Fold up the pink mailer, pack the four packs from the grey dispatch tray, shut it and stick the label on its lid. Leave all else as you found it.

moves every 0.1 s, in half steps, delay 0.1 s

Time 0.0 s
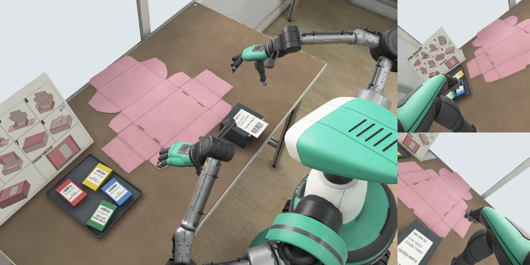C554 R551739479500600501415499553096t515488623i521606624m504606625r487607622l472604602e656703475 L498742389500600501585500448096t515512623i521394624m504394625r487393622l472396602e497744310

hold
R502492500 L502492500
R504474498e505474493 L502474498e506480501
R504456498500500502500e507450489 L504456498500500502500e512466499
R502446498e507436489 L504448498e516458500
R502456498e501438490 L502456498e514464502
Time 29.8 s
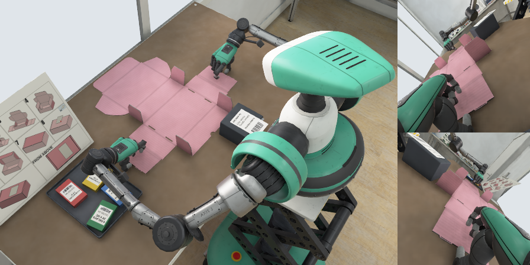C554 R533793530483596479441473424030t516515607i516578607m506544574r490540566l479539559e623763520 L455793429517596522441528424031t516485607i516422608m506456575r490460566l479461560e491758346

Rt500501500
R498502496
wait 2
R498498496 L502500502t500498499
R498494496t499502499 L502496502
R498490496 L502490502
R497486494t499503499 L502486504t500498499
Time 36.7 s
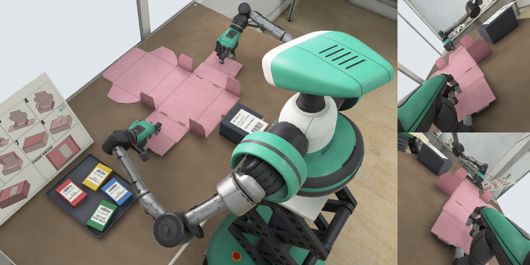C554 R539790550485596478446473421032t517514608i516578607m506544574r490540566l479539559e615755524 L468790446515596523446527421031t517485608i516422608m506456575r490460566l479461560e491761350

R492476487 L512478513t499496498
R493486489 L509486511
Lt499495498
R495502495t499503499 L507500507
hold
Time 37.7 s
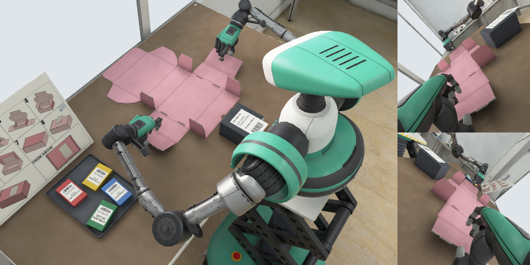C554 R538784548485596478445473421030t516516607i516578607m506544574r490540566l479539559e615755525 L469784448515596523446527421030t517484607i516422608m506456575r490460566l479461560e490759352

R481478474 L522480532
R478482470t499503499 L524484535
R476486469 L525488537
R474490467 L525494539t499500500
R474492467 L525498539t499502501
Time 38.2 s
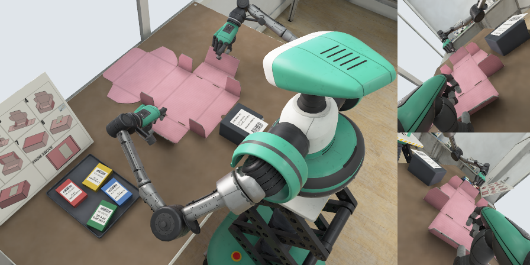C554 R534778541485596478446473420027t515518606i516578607m506544574r490540566l479539559e615755524 L474777454515596523445527421025t515479605i516422608m506456575r490460566l479461560e489759356

R474492465t500499500 L525502541t499503501
R474496465 L525506539t499504501
R478504470 L520514532t499505502
R486512480t501499500 L513520523t500506502
R491510489 L505518511
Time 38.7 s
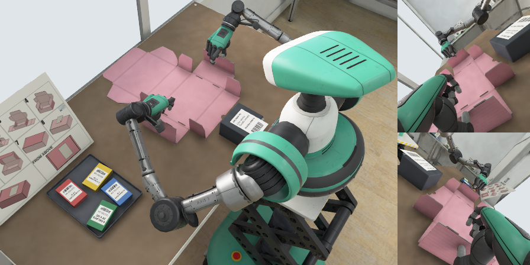C554 R528777533485596477446473420028t515518606i516578607m506544574r490540566l479539559e613758523 L480777464515596523445527421026t515480606i516422608m506456575r490460566l479461560e489761362

Lt500504501
Rt500499500 Lt500502500
Lt500501500
Rt500499500 Lt501500499
Lt501499499
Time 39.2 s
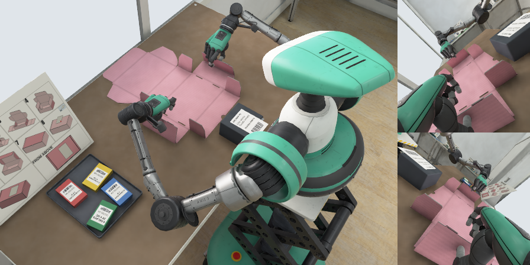C554 R527778532484596477446473421030t516516607i516578607m506544574r490540566l479539559e613758523 L481778464516596523445528421033t515487608i516422608m506456575r490460566l479461560e489761362

R500500500i500497500 Li500503500
R505502505502500500500i501495500 L498502496498500500500t500499500i500505500
R507506511504500498500 L493504491496500502500
R508506513504502498500i501495500 L490506487496500502500i501505500
R508506513504500498500i500495500 L490506487496500502500i501505500
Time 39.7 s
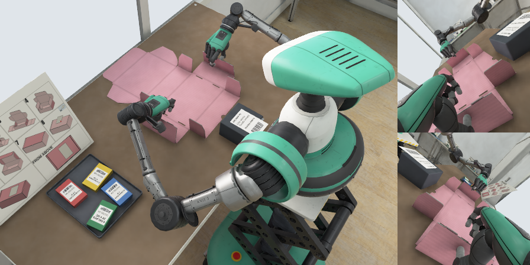C554 R528779534486597479445474420028t516516607i517573607m506544574r490540566l479539559e614757523 L480779463515597521445526421029t516485607i516427608m506456575r490460566l479461560e489761362

R508506513504500498500i500495500 L490506487496500502500i500505500
R506506513504500498500i500495500 L491504489496500502500i500505500
R508504513504500498500i501495500 L491504489496500502500i500505500
R508504513504500498500i501495500 L491506489496500502500i500505500
R508506513504500498500i501495500 L490506487496500502500i501505500
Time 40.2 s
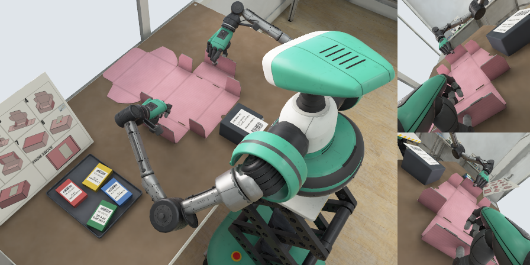C554 R530780538488598482445478420024t516516607i518565607m506544574r490540566l479539559e614756524 L477780460513598518445522420025t516485608i517434608m506456575r490460566l479461560e488760360

R507506511504500498500i500495500 L490506487496500502500i501505500e495490491
R507506511504500498500i500495500 L490504487496500504500i501505500
R507504511504500498500i500495500 L491504489496500502500i500505500
R505502507i501495500 Li500505500
Ri501495500 L498500498i500505500
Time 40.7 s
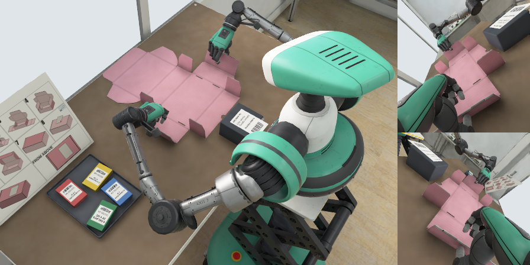C554 R532782541490598485444482419020t516516607i518558608m506544574r490540566l479539559e614756524 L474782457510598515444518419021t516485608i518442608m506456575r490460566l479461560e487758358

Ri501495500 Li501505500
Ri500495500 Li501505500
Rt500503500i500499499 Lt500497500i500501499m500500499r500500499
Rt500506499i500498497m500500497r500501498l500500498 Lt500493500i500503497m500500497r500500497l500500498
Rt500510498i501495495r500500497 Lt501490498i501505495l501500497
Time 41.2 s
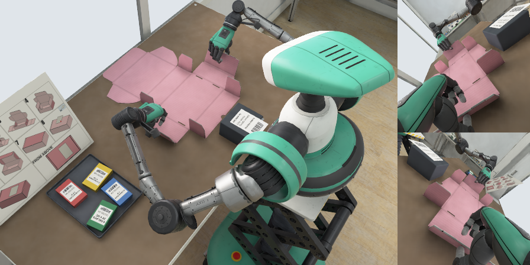C554 R532782541490598485444482419016t516517607i519552607m506544574r490540566l479539559e614756524 L474782457510598515444518419017t516484608i519447607m506456574r490460566l479461560e487758358

Rm500500497r500500497l501500497 Lt501492498m500500497r500500497
Rt501508498i501493498m500500497r500500497 Lt501491496i501508497m500500497r500500497l501499497
R498500496t501507498i501494499m500500497r500500497l501501498 L500500496t501493498m500500497r500500497
R494498487t501507498i501493498m500500497r500500497l500500498 L492498487500502502500t501492498i501507498m500500497r500500497l500500498
R491496473500502500500t501507498i501495498m500500497r500500497l500500498 L483496474t501493499m500500497r500500497l500500498
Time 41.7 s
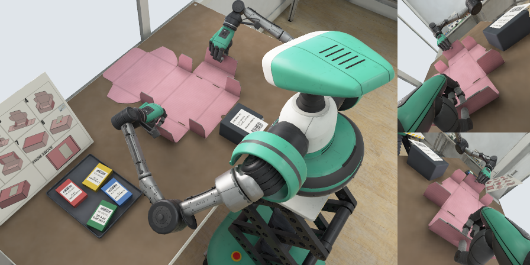C554 R532782541490598485444482419000t517529605i521545604m506544569r490540561l479540555e614756524 L474782456510598515444518419000t517471605i521456603m506456569r490460561l479460555e487758358

R487494459500504500500t501507498m500500497l500500498 L475494463500502500500t501493498i501506497m500500497l500500498
R482490448502504500500i501493495m500500497r500501497l500501498e510504497 L470492453498504500500m500500497r500499497l500499498
R477484442502504498500t500505496i502492494m500500497l500501498e506502497 L468486453i502508494m500500497l500499498
R475476443502504498500l500501498 L471476459496504502500t500496496
R476470446504504498500 L481470472494504503500m500499498r499499499l500499499
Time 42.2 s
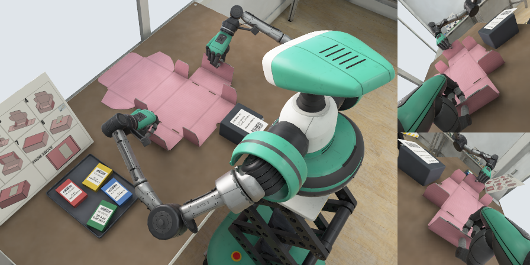C554 R527779528491599487442484420000t518532607i520546606m507544564r490541558l478541552e616757523 L466779445510599514442517420000t517468607i520454606m507456564r490459557l478459552e487755352

R476462450504502498500i502492494m500501499r500501499l500501499 L490462487494502503500
R475458455507500495500 L504458504493502505500
R473456455509500493500 L516456518489502507500r500498499
R468458453511500493500r500502499 L528458535489500509500
R464464450509500493500 L536464546489500509500
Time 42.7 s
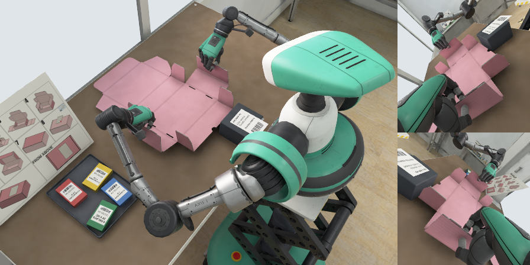C554 R520769516496600494440493421000t518532607i520547607m507545563r490542556l478542551e608755524 L466769445505600506440508421000t517468607i520453607m507455563r490457556l478458551e484750357

R461472446507500493500 L541472554491500507500
R466482452505500495500t499504496i502490492 L538482550495500505500
R481492472 L524492529
R493498491 L509498511500500500500
L502500502t499497496i502510491
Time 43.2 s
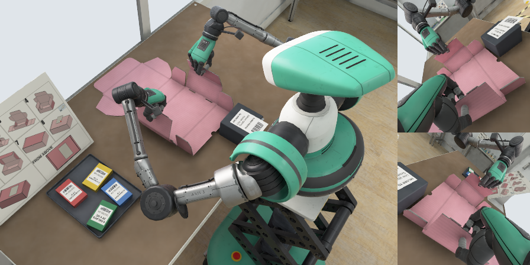C554 R513764506500600500439500421000t518532606i520547607m507545563r490543556l478542551e599753523 L474764454499600500440500420000t517468607i520452607m507455563r490457556l478458551e482749365

hold
hold
R500500500500500500500
Rt499502500i501493495 Lt500498499i501507495
Rt500501500i500498499 Lt500499500i500502499
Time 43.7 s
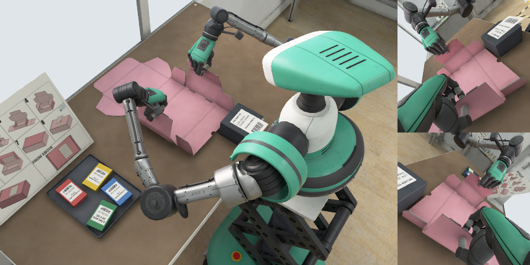C554 R513764506500600500439500421000t518532607i520547607m507545563r490543556l478542551e599753523 L474764455499600500440500420000t517468606i520453606m507455563r490457556l478458551e482749365

Rt500499500i500501500 Lt500501500i500499500
Rt500498500i500501500 Lt500502500i500499500
Rt500497501i500501500 Lt500503500i500499500
Rt500497500i500502500 Lt500503500i500498500
Rt499494498i499509500m500499503r500499502l500499501 Lt499506501i499491501m500501503r500501502l500501501
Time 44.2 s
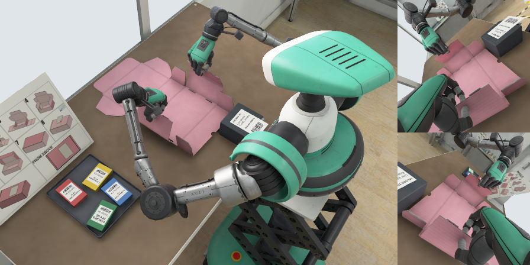C554 R513764506500600500439500421004t518529608i520550608m507545563r490543556l478542551e599753523 L474764455500600500440500420004t517472607i520450607m507455563r490457556l478458551e482749365

R500500500t499488499i498518500m500499507r500497503l500500503 Lt499512499i498481500m500501506r500503503l501502505
Rt496484502i497521500m500498507r500499505l500499503 Lt497517502i497478500r500501505l500501503
Rt498479509i497521500m500500506r500499503l501498506 Lt498521509i497479501m500500506r500501503l501502503
Rt497475515i497518509m500500505r500500502 Lt497526515i497482510m500500506r500500502l501502503
Rt498478512i498513510r500500502l500500503 Lt499521512i499490509r500502504
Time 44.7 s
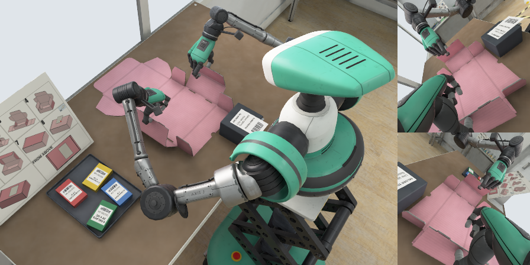C554 R513764506500600500439500421044t515502617i516579611m507544572r490541561l479539557e599753523 L474764455500600500440500420045t515498617i516421611m507457571r490459561l479461556e482749365

Rt498489506r500500502l500500502 Lt497510506i499494507l500500502
Rt502500502 Lt502499502r500501503l500500502
Rt503504502r500500502 Lt502492502
Rt504507502 Lt503491501r500499501l500500501
Rt502508501r500500502l501500501 Lt503492501r500499501l500499501
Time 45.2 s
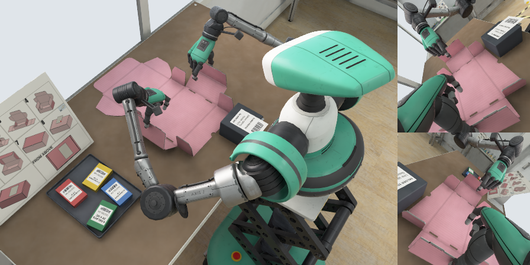C554 R513764506500600500439500421057t516493624i515586618m507544574r490541564l478539559e599753523 L474764455500600500440500420053t515504624i515415618m507456574r490461565l479462559e482749365

Rt500508500 Lt501494500
Rt499507500r500500502 Lt500495500
Rr500499501
Lt501498500
Lt502499501
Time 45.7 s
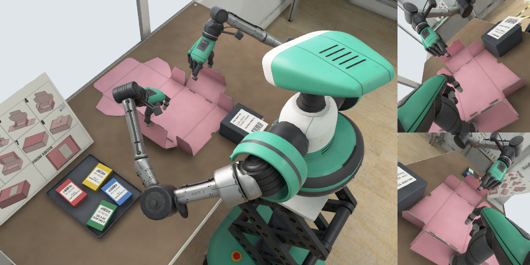C554 R513764506500600500439500421048t516501624i515586618m507544574r491540566l479539560e599753523 L474764455500600500440500420048t516498624i515415618m507456574r490460566l478461560e482749365

Rt501502500
Lt501500500
Rt501501500 Lt501500500
hold
Lt501500500
Rt501500500
Rt502500499 Lt502500499
Rt503500499
Rt503501500
Lt501500500
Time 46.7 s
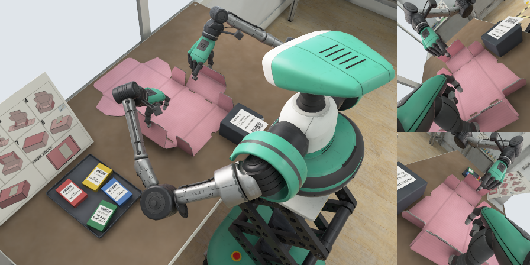C554 R513764506500600500439500421048t519501623i515586618m507544574r491540566l479539560e599753523 L474764455500600500440500420049t519499624i515415618m507456574r490460566l478461560e482749365

hold
Lt501499500
hold
Lt501498500
hold
hold
Lt500498501
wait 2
Lt501498500
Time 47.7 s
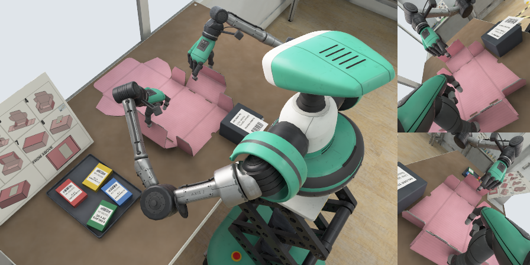C554 R513764506500600500439500421048t520501624i515586618m507544574r491540566l479539560e599753523 L474764455500600500440500420048t519498624i515415618m507456574r490460566l478461560e482749365

Rt501500500
hold
Lt501500500
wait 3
Lt500501500
hold
Lt500501499
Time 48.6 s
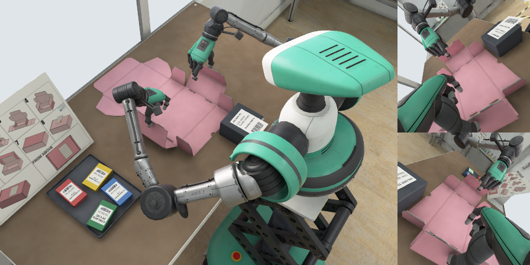C554 R513764506500600500439500421049t520501624i515586618m507544574r491540566l479539560e599753523 L474764455500600500440500420048t520499624i515415618m507456574r490460566l478461560e482749365

hold
R502492502t500500499 L500492498
R507472505 L497472492
R511452509t498500500 L494452487t498500501
R515444510t497500501 L492444485t497500501
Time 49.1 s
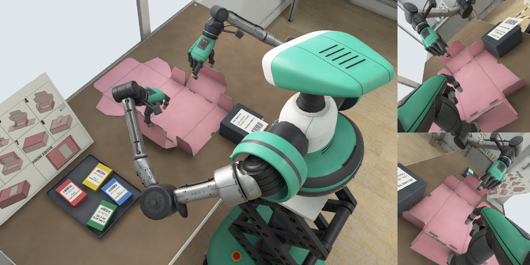C554 R513760507500600500439500421049t520501623i515586618m507544574r491540566l479539560e598751524 L473760454500600500440500420049t520500623i515415618m507456574r490460566l478461560e481747365

R516444512t497500501 L492442485
R514444513t497502501 L494444483t498498501
R511450511t497503500 L494450485t497496500
R507472505t498504497 L497472492t499496497
Rt498505495 Lt499495495
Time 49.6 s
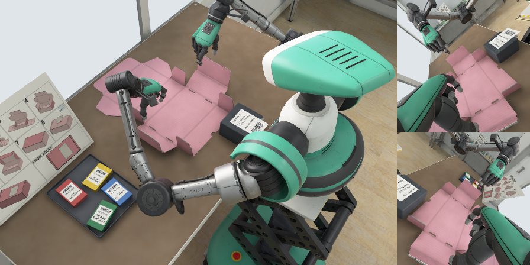C554 R517747510500600500439500421047t516503624i515586618m507544574r491540566l479539560e597746526 L472746450500600501440500420047t516497624i515415618m507456574r490460566l478461560e479742366

Rt499504494 L500500500t498496494
Lt498498496
Rt500501498 Lt500499498
Lt501503501i501496503m499500507r500501502
Lt503510505i503489506m498492527r499501519l501503508
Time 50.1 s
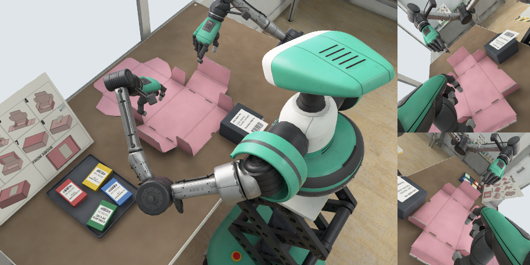C554 R517746510500600500439500421041t515508618i515586618m507544574r491540566l479539560e597746526 L471746449500600500440500420043t515493618i515414619m506457575r490460566l478461560e479742366

Lt501515505i505486506m498467545r498486543l500497531
Lt500514503i505485502m498445541r497447552l496469547
Lt500509501m500451522r498434534l491439534
Lt501504500m500469505r500457512l493442511
Lt499503500m500486500r501482499
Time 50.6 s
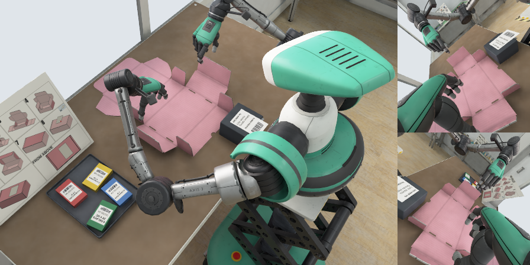C554 R517746510500600500439500421041t515508618i515586618m507544574r491540566l479539560e597746526 L471746450500600500440500420096t517511623i521394624m504400625r487401623l471408608e479742366

Lr500492498l501487494
hold
hold
hold
Rt501497502i501504503m499500507r500500502
Rt503491505i503511506m498508527r499500518l501497507
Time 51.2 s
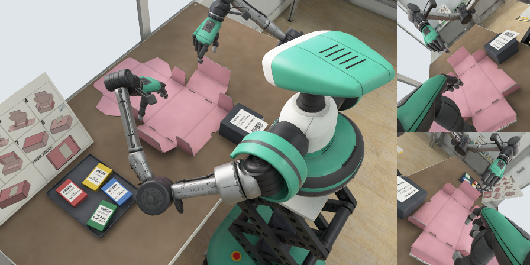C554 R517746510500600500439500421042t515508618i515586618m507544574r491540566l479539560e597746526 L471746450500600500440500420096t515512623i521394624m504394625r488394621l472396602e479742366

Rt500485506i505513507m498533546r497517545l500502530
Rt495484503i505514503m498555542r496548552l496530547
Rt499490501m500549522r497565534l492558536
Rt501495499i502504499m500529505r500543511l492556513
Rm500514499r501519499l498532497
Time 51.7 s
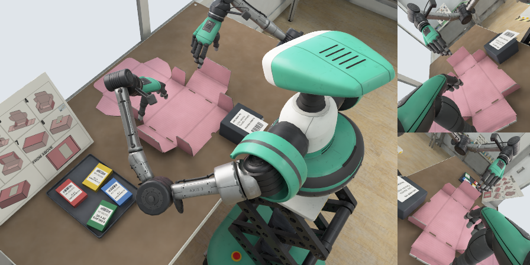C554 R517746510500600500439500421096t514489623i521605624m504597626r486593624l474580610e597746526 L471746450500600500440500420096t515513623i521394624m504394625r488394621l472396602e479742366

Rr501509498l500513495
Rr500507499l500508496
hold
hold
hold
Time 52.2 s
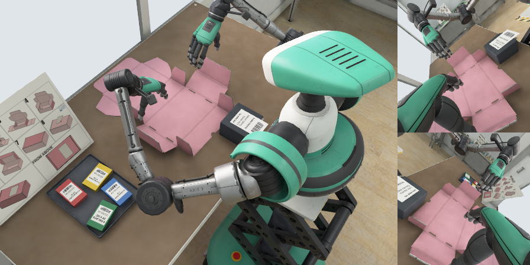C554 R517746510500600500439500421096t515488623i521606624m504606625r487607622l472604602e597746526 L471746450500600500440500420096t515513623i521394624m504394625r488394621l472396602e479742366

hold
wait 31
R487508475504514496500t500510501i500491501m500495500r500495500l501497502 L527508487499500506500t500490502i500510502m500505500r500506500l500503502
R472518451507528493500m500490500r500490500l501493504 L553518472496500515500t500484502i500515502m500511500r500511500l500508504e507504453
R467522439507534491500m500495500r500495500l500497502 L562522463496500519500t500485501i500515501m500512500r500513500l500509505
R465520440507534491500i500498500m500495500r500495500l500497501 L562522463496500517500t500489500i500511500m500512500r500513500l500508504
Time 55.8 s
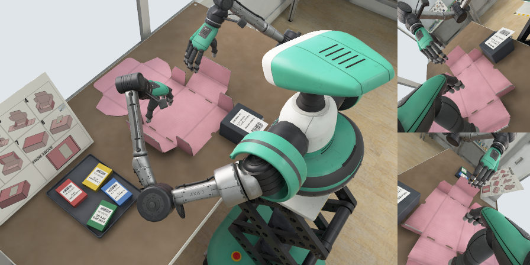C554 R512750502505600503427506432085t515497624i521597625m504599625r487599622l472599605e594747525 L480750445491600498440493420077t515498625i521408626m504404625r488404621l472403606e481743359

R463522440507534491500l500498501 L562522464496500517500t500490500i500510500m500512500r500513500l500506503
R463526440507534491500 L561524467496500517500t500488500i500511500m500512500r500513500l500509502
R461536442507532491500 L557528471496500515500t500489500i500511500m500512500r500512500l500511501
R461548446507530491500 L550534478495498513500t500491500i500506500m500512500r500506500l500512500
R469564459507522491500 L537542488497498508500t500498500i500505500m500505500r500505500l500506500
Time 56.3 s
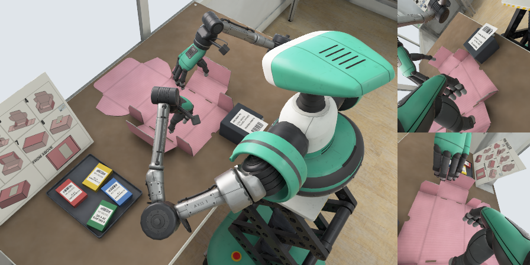C554 R502759487516599507411517458083t515498624i521596625m504597625r488597622l472597606e584748520 L494757436476597495443481420045t515483625i521424626m504422625r488423621l472418609e484744348

R479574474505512491500 L524548499498500504500t500498500m500505500r500504500l500506500
R484580486503504494500 L517550506m500501500r500503500
R489580493503500494500 L511550511t500492498i500505499m500503499
R494570497504500496500 L507544507t500498500i500501500m500501500
R496558496502500498500 L502538504
